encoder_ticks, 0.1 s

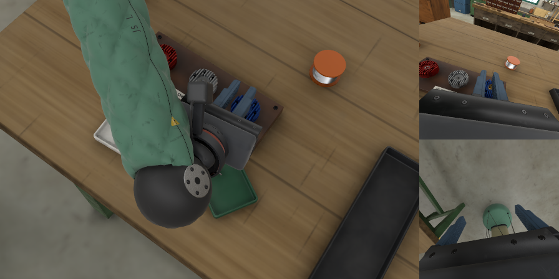R joints 105 31 -83 112 -73 98 -97, 641 3 237, 0 0 -100, 0 -100 0, 110. L joints 113 66 -130 97 44 -116 -53, 711 733 69, -20 91 -37, 98 22 1, 15. Torso joints 541. Camera 873 446 619, -25 33 -91, 76 65 3
3239,2396,1102,3321,1215,3166,948,110,3339,2795,565,3157,2554,730,1447,15,541

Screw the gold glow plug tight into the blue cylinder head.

3239,2395,1102,3320,1215,3166,947,110,3385,2752,493,3110,2685,725,1519,15,540
